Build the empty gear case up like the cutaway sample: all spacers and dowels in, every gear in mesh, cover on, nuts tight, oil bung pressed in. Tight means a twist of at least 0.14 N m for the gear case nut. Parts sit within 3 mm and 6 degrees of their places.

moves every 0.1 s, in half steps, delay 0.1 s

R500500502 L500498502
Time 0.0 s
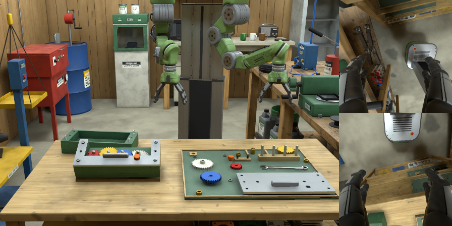C518 R500625695500600500598500480126t518426647i518574647m482574647r482426647e490581769 L632625697500600500402500520126t518574647i518426647m482426647r482574647e586585754

hold
L498500502
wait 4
B500499500
B502491500
R498498502 B505477500
B507463501
B509454501
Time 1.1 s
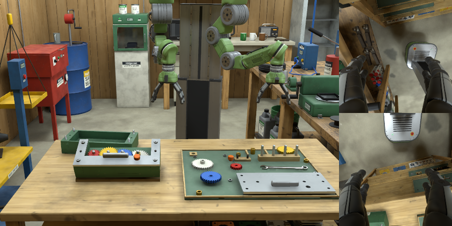C518 R496625695499600500598501480126t518426647i518574647m482574647r482426647e485581769 L627626697499600500402499520126t518574647i518426647m482426647r482574647e581585754

B510448500
B510448500
B509454501
B507464501
B505477500
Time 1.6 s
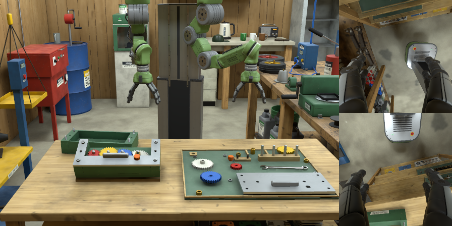C518 R463625695501600500598499480126t518426647i518574647m482574647r482426647e455581769 L595625697501600500402501520126t518574647i518426647m482426647r482574647e551585754

hold
hold
hold
hold
L494496502
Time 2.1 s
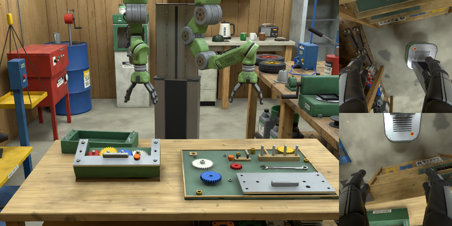C518 R464625695500600500598500480126t518426647i518574647m482574647r482426647e453581769 L596626697500600500402500520126t518574647i518426647m482426647r482574647e549585754

hold
hold
hold
hold
L504500500
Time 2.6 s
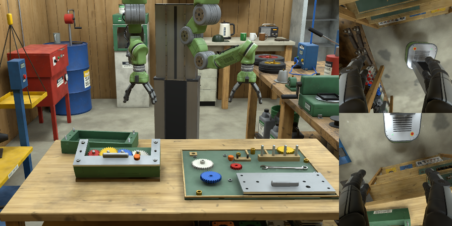C518 R463625695500600500598500480126t518426647i518574647m482574647r482426647e453581769 L595625697500600500402500520126t518574647i518426647m482426647r482574647e549585754

R502498496 L510500492
R498498490500498500500e500502494 L516498484e514490484
R494498486e502498486 L520498480
R492498484 L524498478500498500500
R488498482 L528500478
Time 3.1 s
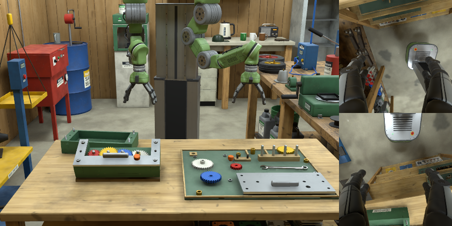C518 R462625693500600500598500481126t518426647i518574647m482574647r482426647e453580767 L599625693500600500402500520126t518574647i518426647m482426647r482574647e551584751

R484496482500502500500 L532498478498496498500
R480494482500504500500 L536496481498494498500
R474494480498504500500 L538496483500494500500
R466492479498506500500 L542496483500494500500
R460492479500508500500 L546496487498494498500
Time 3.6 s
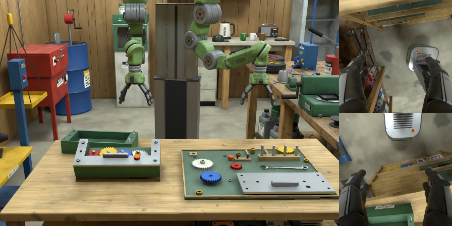C518 R457624687500600500598500478126t518426647i518574647m482574647r482426647e453580762 L609625687499600501401499515126t518574647i518426647m482426647r482574647e559583743

R454490479500510500500 L542496499498492498500
R446488481498512502500 L536494511500490498500
R438488483498514502500 L530494520500490498500
R432486485500516500500 L524494530498488500500
R424484489500516500500 L507494550500486500500
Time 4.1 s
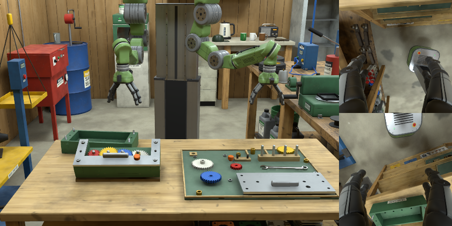C518 R443621681500600500594500467126t518426647i518574647m482574647r482426647e451578756 L620624688500600500400500506126t518574647i518426647m482426647r482574647e565582738

R418484491500518502500 L491494566500486498500
R412482497500518502500 L477494576500486498500
R408480503498520502500 L469494580500486500500
R404480509498522502500 L465494579502486500500
R402480513500522500500 L465494577502484500500
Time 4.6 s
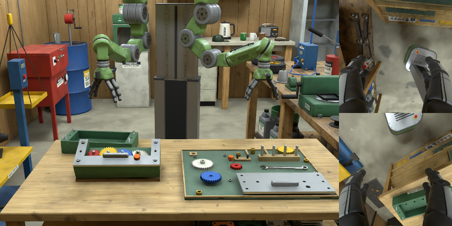C518 R416616680500600500586500449126t518426647i518574647m482574647r482426647e443574749 L614623709501600499400501491126t518574647i518426647m482426647r482574647e553581751

R402476519500522500500 L471494568502484502500
R402474525500522502500 L481494558502484502500e466498517
R404474531500522502500 L497494550500484502500e480502508
R403472537500522502500 L509494542500484500500
R405472543500522502500 L513494536502484500500
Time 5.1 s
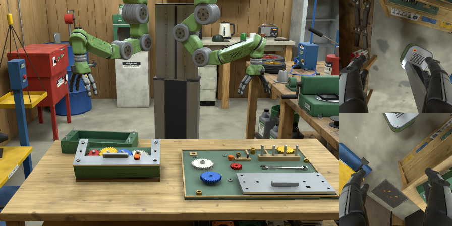C518 R392610686501600500575499434126t518426647i518574647m482574647r482426647e435570746 L611621723500600499403500478126t518574647i518426647m482426647r482574647e545581755

R409472547500520502500 L513494536502486500500
R415470549500520502500 L511492536502486500500
R419470553500520502500 L509492536500486500500
R425472555500518502500 L507494534500486500500
R429472555500518502500 L508492530502488500500
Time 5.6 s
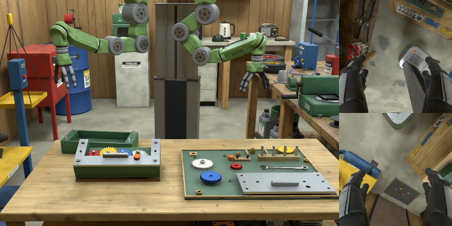C518 R368603699501600500560499420126t518426647i518574647m482574647r482426647e423564747 L614620732500600499407500464126t518574647i518426647m482426647r482574647e544579755

R435470553502516502500 L506492528502488500500
R443470551502514502500 L506494528500488500500e500504498
R449472549500512502500 L506494526500490500500e502508498
R453474547500512502500 L504494524500492500500e502504498
R459474543500512502500 L504494520500492500500
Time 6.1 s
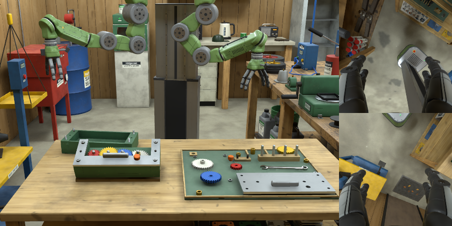C518 R350595714500600500548500412126t518426647i518574647m482574647r482426647e413557751 L615617740500600500411500454126t518574647i518426647m482426647r482574647e544579754

R467478540500510500500 L504494516500494500500
R482486524 L502498512502496500500
R496494508 L502500506
hold
hold
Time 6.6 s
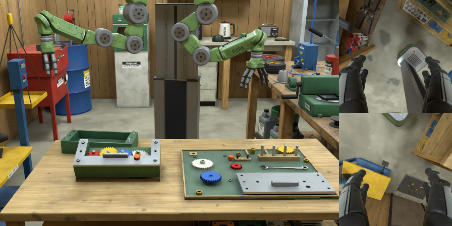C518 R345592719501600500544500410126t518426647i518574647m482574647r482426647e410554752 L615617742500600500413500451126t518574647i518426647m482426647r482574647e544579754

hold
hold
R502496502 L502500502
hold
L504500502
R504498502
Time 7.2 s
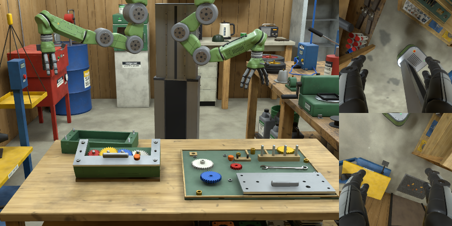C518 R345592719500600500544500410126t518426647i518574647m482574647r482426647e410554752 L615617742500600500413500451126t518574647i518426647m482426647r482574647e544579754

hold
R502500502 L502502502
R502508502e502502500 L502510502e500512498
R502522502e504516500 L502524502e500524498
R502536502e504532502 L502538502e498532500
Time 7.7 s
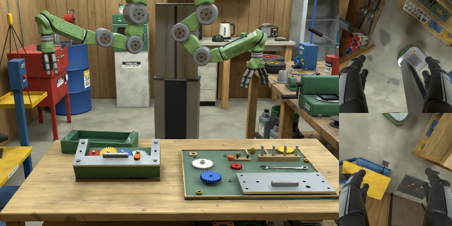C518 R345592719500600500544500410126t518426647i518574647m482574647r482426647e410554752 L615618742500600500413500451126t518574647i518426647m482426647r482574647e544580754

R502536502e502536500 L500540502e498534500
R502532502e502534500 L500534500e500534500
R502532502e502534500 L502532500e500534500
R502532502e500534500 L502534502e500534500
R502530502e500532500 L502532502e500532500
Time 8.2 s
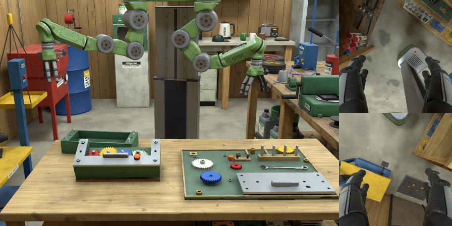C518 R345603719500600500544500410126t518426647i518574647m482574647r482426647e411565752 L615629742500600500413500451126t518574647i518426647m482426647r482574647e544591754

R502528502e500530500 L502530502e500530500
R502528502e500530500 L502530502e500530500
R502524502e500528498 L502526502e502528498
Re500516498 Le504518498
hold
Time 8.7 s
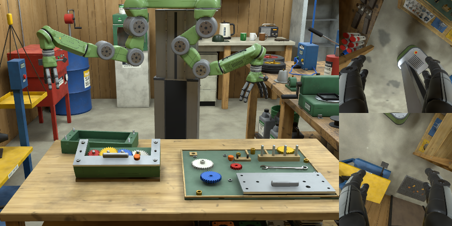C518 R345611719500600500544500410126t518426647i518574647m482574647r482426647e410572752 L615636742500600500413500451126t518574647i518426647m482426647r482574647e544599754

hold
hold
hold
B501500502
B505500509
B510500519
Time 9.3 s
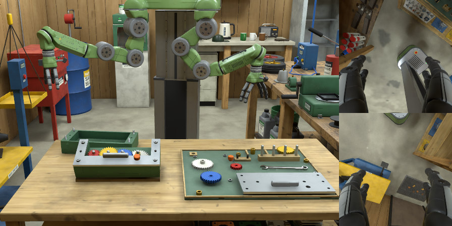C518 R345611719500600500544500410126t518426647i518574647m482574647r482426647e410572752 L615636743500600500413500451126t518574647i518426647m482426647r482574647e544599754

B515501528
B520502537
R502500494 B525502546
B530502554
B533503561
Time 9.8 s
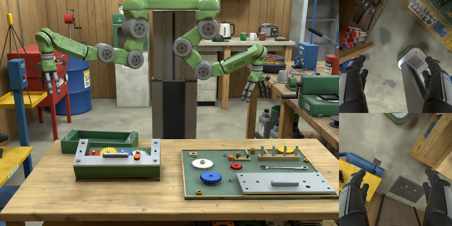C518 R355611687500600500556500417126t518426647i518574647m482574647r482426647e416572724 L619636748500600500421500439126t518574647i518426647m482426647r482574647e547599748

B536503567
B538504572
B540504576
B542505578
B543505579
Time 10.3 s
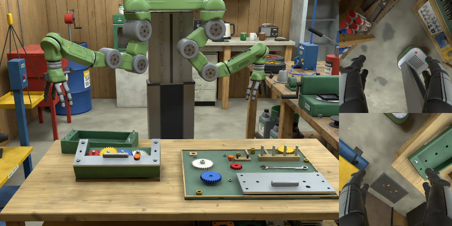C518 R381611635501600500574500433126t518426647i518574647m482574647r482426647e429572690 L623636758500600500438500422126t518574647i518426647m482426647r482574647e553599742

B542505579
B542504579
B541504576
B539504573
B536504568
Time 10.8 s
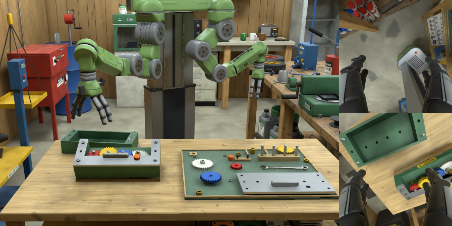C518 R430611581500600500591500458126t518426647i518574647m482574647r482426647e460572648 L625636770500600500464500407126t518574647i518426647m482426647r482574647e562599735

B533503562
B529503555
B525502547
B521501539
B517501530
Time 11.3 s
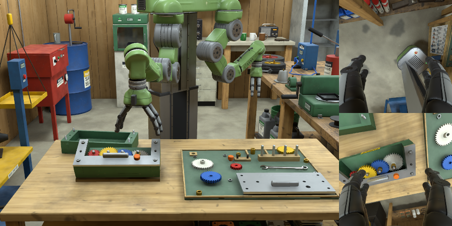C518 R480611551500600500598500481126t518426647i518574647m482574647r482426647e495572622 L624636781500600500487500401126t518574647i518426647m482426647r482574647e572599731

B511501521
B506500511
hold
hold
hold
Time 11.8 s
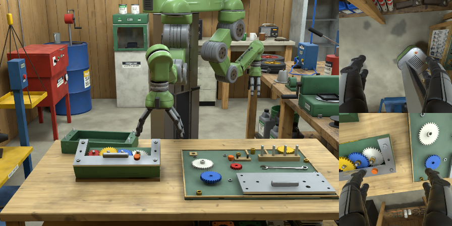C518 R492611546500600500599500487126t518426647i518574647m482574647r482426647e501572619 L623636784500600500493500400126t518574647i518426647m482426647r482574647e574599731

hold
hold
E498500
E485502
E459505
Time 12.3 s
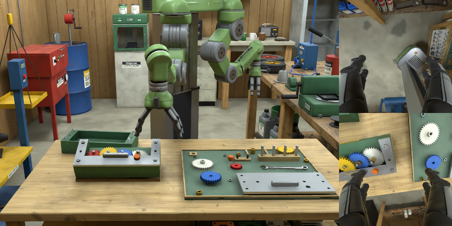C518 R492611546500600500599500487126t518426647i518574647m482574647r482426647e501572618 L623636783500600500493500400126t518574647i518426647m482426647r482574647e573599731

E426508
E394511
E370514
E355516
E352517
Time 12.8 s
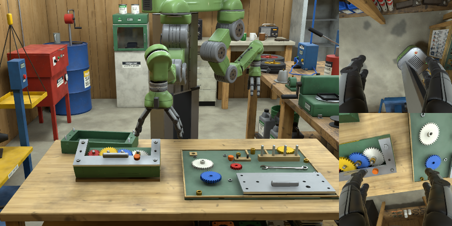C518 R492611546500600500599500487126t518426647i518574647m482574647r482426647e501572618 L623636784500600500493500400126t518574647i518426647m482426647r482574647e573599731

E360516
E379514
E407510
E442506
hold
